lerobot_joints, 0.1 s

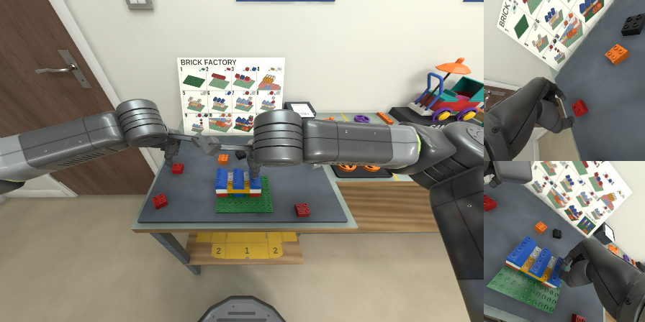R joints 105 26 -81 120 60 -99 89, 472 -35 95, 0 0 -100, 100 0 0, 0, tips 15 38 123, 17 52 124, 6 44 73, -10 40 65, -21 39 59. L joints 105 48 -86 114 56 -90 59, 548 217 75, 0 26 -97, -100 2 0, 24, tips 15 -20 124, 15 -74 125, 6 -44 74, -10 -40 66, -21 -39 59. Torso joints 157. Base. Head 0 34. Camera 184 1 436, 70 0 -72, 0 -100 0
{"right_j1.pos": 105.2, "right_j2.pos": 26.4, "right_j3.pos": -80.7, "right_j4.pos": 120.3, "right_j5.pos": 60.5, "right_j6.pos": -98.7, "right_j7.pos": 88.9, "right_grip.pos": 0, "right_thumb_x.pos": 15.5, "right_thumb_y.pos": 38.3, "right_thumb_z.pos": 123.4, "right_index_x.pos": 17.0, "right_index_y.pos": 51.9, "right_index_z.pos": 124.2, "right_middle_x.pos": 6.4, "right_middle_y.pos": 43.7, "right_middle_z.pos": 73.5, "right_ring_x.pos": -9.6, "right_ring_y.pos": 40.3, "right_ring_z.pos": 65.2, "right_little_x.pos": -21.1, "right_little_y.pos": 39.0, "right_little_z.pos": 58.7, "left_j1.pos": 105.3, "left_j2.pos": 47.6, "left_j3.pos": -86.2, "left_j4.pos": 113.9, "left_j5.pos": 55.5, "left_j6.pos": -90.3, "left_j7.pos": 58.9, "left_grip.pos": 25, "left_thumb_x.pos": 14.6, "left_thumb_y.pos": -19.8, "left_thumb_z.pos": 124.4, "left_index_x.pos": 14.8, "left_index_y.pos": -73.9, "left_index_z.pos": 125.1, "left_middle_x.pos": 6.5, "left_middle_y.pos": -43.9, "left_middle_z.pos": 74.4, "left_ring_x.pos": -9.6, "left_ring_y.pos": -40.3, "left_ring_z.pos": 66.3, "left_little_x.pos": -21.5, "left_little_y.pos": -39.2, "left_little_z.pos": 59.4, "t1.pos": 157.4, "forward.pos": 0.0, "left.pos": 0.0, "turn_left.pos": 0.0, "pan.pos": -0.1, "tilt.pos": 34.1}

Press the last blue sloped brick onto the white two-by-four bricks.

{"right_j1.pos": 103.9, "right_j2.pos": 26.6, "right_j3.pos": -81.8, "right_j4.pos": 120.8, "right_j5.pos": 58.9, "right_j6.pos": -98.1, "right_j7.pos": 89.4, "right_grip.pos": 0, "right_thumb_x.pos": 15.5, "right_thumb_y.pos": 36.4, "right_thumb_z.pos": 124.8, "right_index_x.pos": 16.0, "right_index_y.pos": 57.9, "right_index_z.pos": 125.2, "right_middle_x.pos": 6.4, "right_middle_y.pos": 43.6, "right_middle_z.pos": 74.0, "right_ring_x.pos": -9.7, "right_ring_y.pos": 40.6, "right_ring_z.pos": 65.7, "right_little_x.pos": -21.1, "right_little_y.pos": 39.3, "right_little_z.pos": 59.4, "left_j1.pos": 105.2, "left_j2.pos": 47.5, "left_j3.pos": -86.2, "left_j4.pos": 113.7, "left_j5.pos": 55.5, "left_j6.pos": -90.2, "left_j7.pos": 58.8, "left_grip.pos": 25, "left_thumb_x.pos": 14.7, "left_thumb_y.pos": -19.5, "left_thumb_z.pos": 124.4, "left_index_x.pos": 14.8, "left_index_y.pos": -73.9, "left_index_z.pos": 125.0, "left_middle_x.pos": 6.5, "left_middle_y.pos": -43.8, "left_middle_z.pos": 74.4, "left_ring_x.pos": -9.6, "left_ring_y.pos": -40.3, "left_ring_z.pos": 66.5, "left_little_x.pos": -21.2, "left_little_y.pos": -39.2, "left_little_z.pos": 59.1, "t1.pos": 157.2, "forward.pos": 0.1, "left.pos": 0.1, "turn_left.pos": 0.0, "pan.pos": -0.2, "tilt.pos": 34.1}
